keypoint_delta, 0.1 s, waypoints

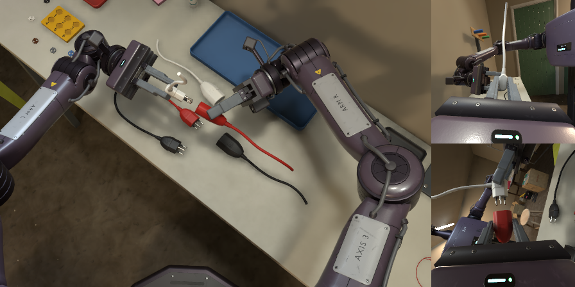R -5 796 348, -85 6 -52, -14 93 34, 41. L -96 767 390, 81 -19 -55, -51 23 -83, 17. Camera 977, 0 94 33, 100 0 0

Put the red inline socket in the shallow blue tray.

R500500500499509504502491497 L501500499509497515492505487
